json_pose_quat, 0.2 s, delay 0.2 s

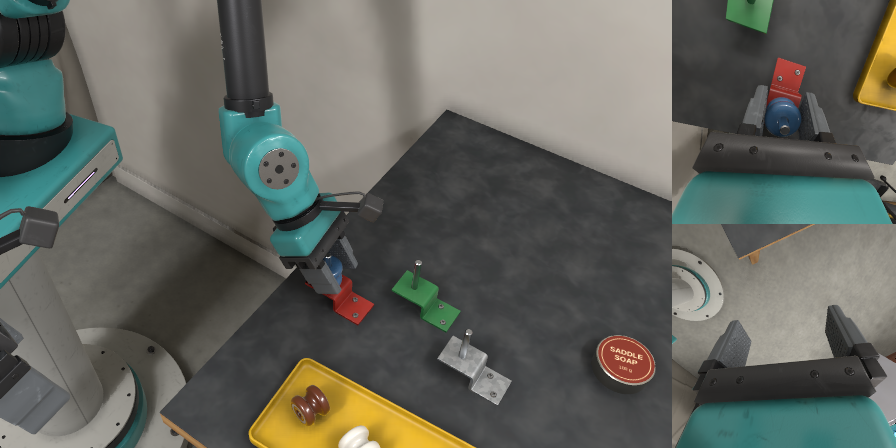R 500 -303 278, 36 16 -92, 88 -39 28, 94. L 634 66 55, 49 -5 -87, -9 -100 0, 39. Camera 844 -470 773, -25 63 -73, 92 38 2
{"right": {"position": [0.500, -0.303, 0.278], "rotation": [0.035, 0.810, 0.551, 0.198], "gripper": 0.094}, "left": {"position": [0.634, 0.066, 0.055], "rotation": [0.012, 0.966, -0.044, 0.256], "gripper": 0.039}}

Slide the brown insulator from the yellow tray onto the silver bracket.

{"left": {"gripper": 0.056}}
